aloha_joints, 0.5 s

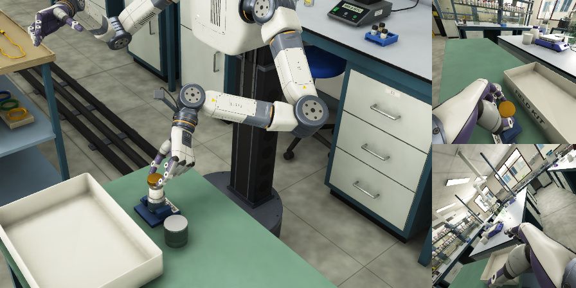R joints 40 28 -21 108 -116 47 -111, 613 -57 1171, 10 98 -15, 99 -9 7, 96, tips 15 -12 123, 21 106 124, 4 106 125, -13 107 122, -28 104 102. L joints 21 50 -28 114 6 -85 125, 585 374 918, 63 -15 -76, -22 -97 0, 22, tips 15 -20 124, 15 -70 125, 7 -45 63, -10 -43 56, -22 -42 51. Torso joints 700. Camera 1098 1234 1710, -52 -64 -57, -78 62 2
[0.367, 0.879, -0.492, 1.993, 0.100, -1.488, 2.174, 0.23, 0.015, -0.020, 0.124, 0.015, -0.070, 0.125, 0.007, -0.045, 0.063, -0.010, -0.043, 0.056, -0.022, -0.042, 0.051, 0.693, 0.481, -0.362, 1.879, -2.026, 0.813, -1.934, 1.00, 0.015, -0.012, 0.123, 0.021, 0.106, 0.124, 0.004, 0.106, 0.125, -0.013, 0.107, 0.122, -0.028, 0.104, 0.102, 0.700]

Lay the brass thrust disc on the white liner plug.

[0.345, 0.873, -0.496, 1.977, 0.080, -1.461, 2.185, 0.08, 0.017, -0.041, 0.119, 0.018, -0.050, 0.119, 0.007, -0.045, 0.063, -0.011, -0.043, 0.056, -0.022, -0.042, 0.051, 0.693, 0.481, -0.362, 1.880, -2.026, 0.813, -1.934, 1.00, 0.015, -0.012, 0.123, 0.021, 0.106, 0.124, 0.004, 0.106, 0.125, -0.013, 0.107, 0.122, -0.028, 0.104, 0.102, 0.700]
